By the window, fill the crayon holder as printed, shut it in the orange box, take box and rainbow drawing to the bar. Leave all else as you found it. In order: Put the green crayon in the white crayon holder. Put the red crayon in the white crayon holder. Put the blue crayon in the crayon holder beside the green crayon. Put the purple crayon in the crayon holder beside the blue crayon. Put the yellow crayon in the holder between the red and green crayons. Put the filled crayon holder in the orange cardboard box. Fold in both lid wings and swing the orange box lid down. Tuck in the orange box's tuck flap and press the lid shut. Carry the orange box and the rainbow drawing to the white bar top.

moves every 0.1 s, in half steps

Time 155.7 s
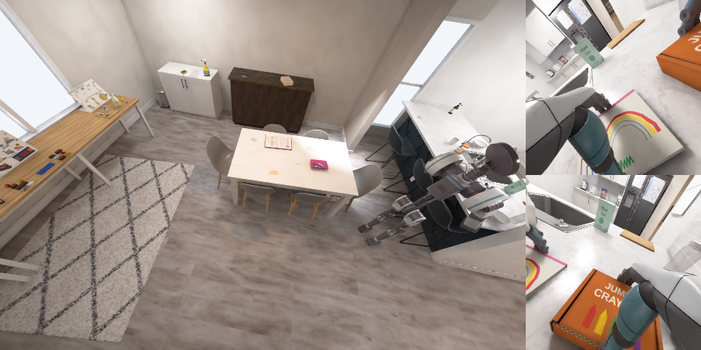C553 R999872491502599517599500486119t522479648i530636649m506635653e999859409 L999878558504599510401503514119t522526645i531361649m507361652e999840564

L500506500
L500506500
hold
Rt498508502i500490504m500491502 Lt503494503i499512504m499511502
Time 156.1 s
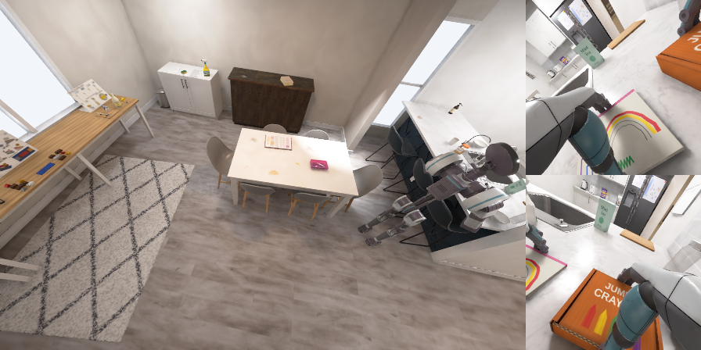C553 R999872491502599517599500486119t522479648i530636649m506635653e999859409 L999878558505599510401504514119t523526645i531361649m507361652e999841564

Rt499503501i500497502m500497501 Lt498498501i500504502m500504501
Rt500499500i500500499m500501500 Lt499500500i500499500m500499500
Rt500499499i500499499 Lt498500499i500499499
Rt500499499i500499499m500500499 Li500500499m500499499
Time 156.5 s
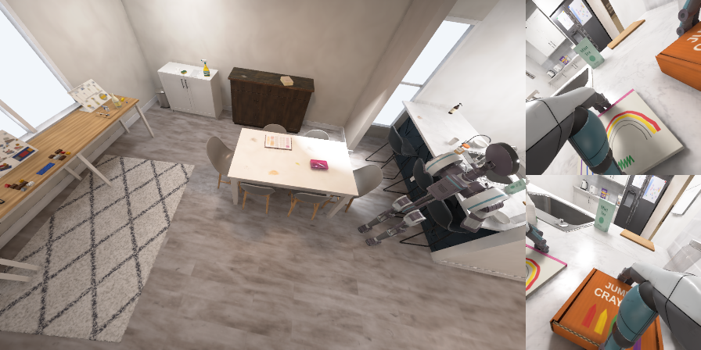C553 R999872491502599517599500486119t522478648i530638648m506637653e999859409 L999878558505599510401504514119t523527645i530359648m506360652e999841564

Rt500499499i500501500m500500499 Lt497501499i500500499m500500499
Rt498497498i500503499m500502498 Lt498502498i500497498m500497498
Rt501493495i500507495m500508494 Lt499507496i500493495m500493494
Rt500490493i499512490m500513489 Lt499511492i500491492m500487487
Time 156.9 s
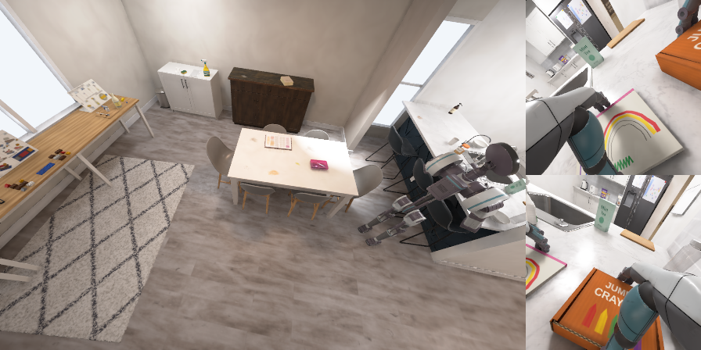C553 R999873491502599517599500486119t522473644i530643645m506642649e999860409 L999879558504599510401503514119t521533641i531355644m506355647e999841564

Rt500489493i499513489 Lt501508493i500491492m500488487
Rt499492495i500509493m500509492 Lt501503496i499495495m500493493
Ri500503498 L500500500t501499501m500499499
R500498500t500498498 L500498500t500500499i500497497m500498499
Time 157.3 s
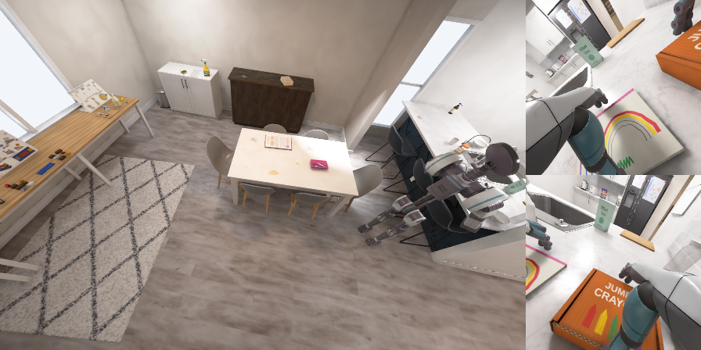C553 R999872491502599517599500486119t522464638i530653636m506652639e999860409 L999879558504599510401502514119t522538636i530349638m506346638e999840564

R500482500t500497496i500502499m500504497 L500480500t500501498i500496497
R500464500i500502498m500503497 L496458499
R498450499 L477442494499502496500
R490450497501500498500t500500498 L454442488499502489500
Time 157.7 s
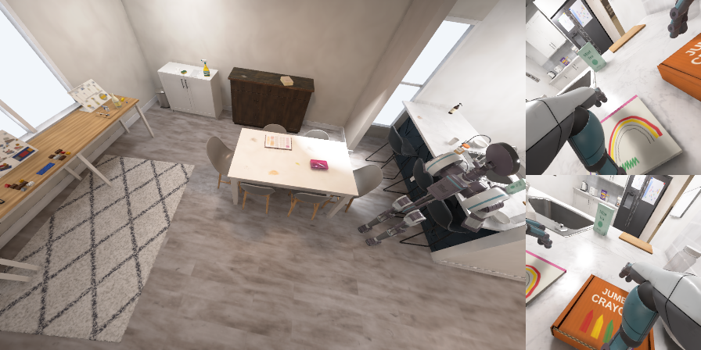C553 R999865491502598517599500486119t522460634i530655635m506656636e999858410 L999869557506599510401505515119t522539634i530345635m506344636e999840566

R469448492500502494500t500500499 L432444482499500487500
R446446486498502491500e486510476 L423440479498500485500
R430444481499500487500e478514467 L419438476498502483500
R425448478499500487500e474516466 L419442478498502483500
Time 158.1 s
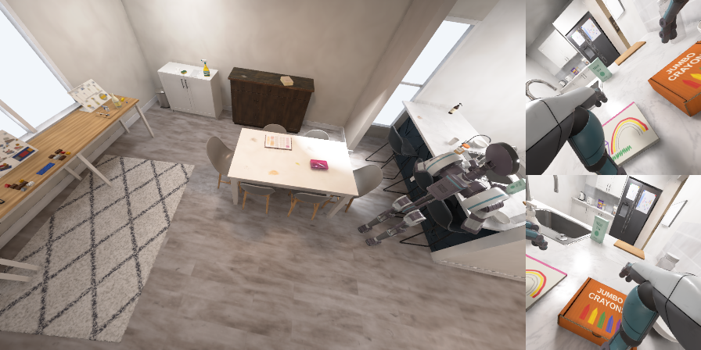C553 R999853488511598517599492485119t521461634i530655635m506656636e999860405 L999857553519598509403517515119t522539634i530345635m506344636e990848572

R423452477499502487500e473516468 L419444476498502485500
R425450480497502487500 L421442479498502485500
R425448480497500487500 L423442479498502485500
R423452479497500487500 L425448480497500487500
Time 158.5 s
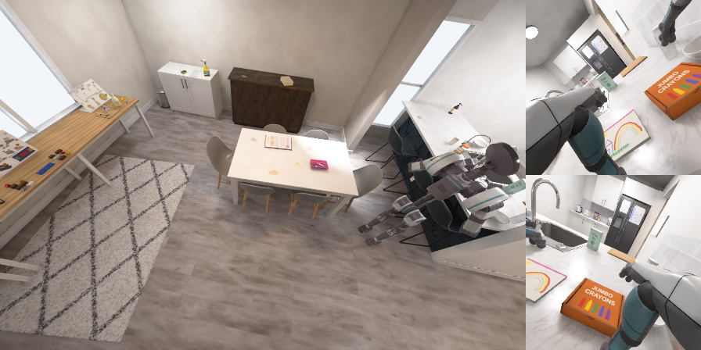C553 R999842483521596516597482484119t521461634i530655635m506656636e999863399 L999844549530595508406529516119t522539634i530345635m506344636e975853577

R425452478499502487500 L439458482497500489500
R429454479499502489500e489504480 L456468486498500491500
R444464485498502491500 L477484492
R461476490497500495500
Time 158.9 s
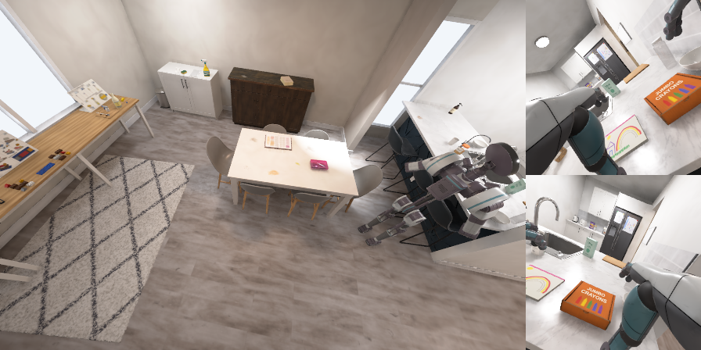C553 R999834480530594515595473483119t521461634i530655635m506656636e999865395 L999838546536593507407534515119t522539634i530345635m506344636e968856579

R481490495499500498500
R494496498
L500500500
hold
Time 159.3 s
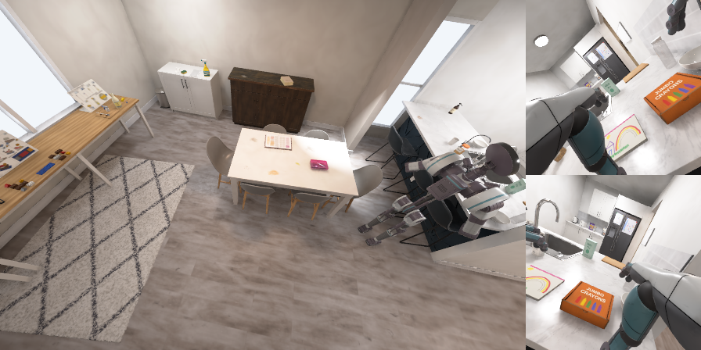C553 R999833479530594515595472483119t521461634i530655635m506656636e999865394 L999839546535593507407534515119t522539634i530345635m506344636e968856579

hold
hold
hold
hold
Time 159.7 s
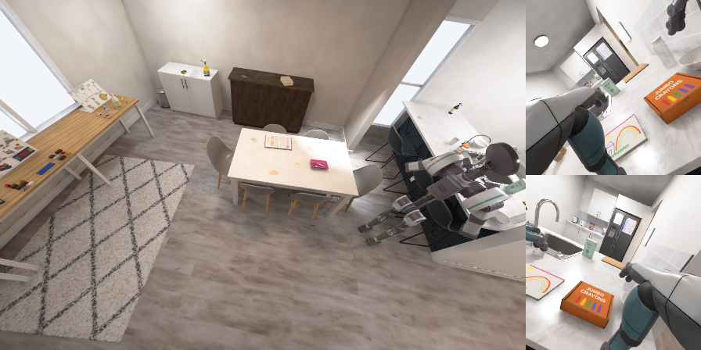C553 R999833479530594515595473483119t521461634i530655635m506656636e999865394 L999839546535593507407534515119t522539634i530345635m506344636e968856579

hold
hold
hold
hold
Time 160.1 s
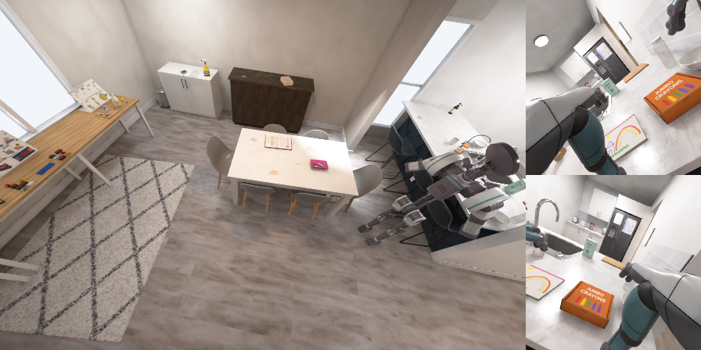C553 R999833479530594515595473483119t521461634i530655635m506656636e999865394 L999839546535593507407534515119t522539634i530345635m506344636e968856579

done
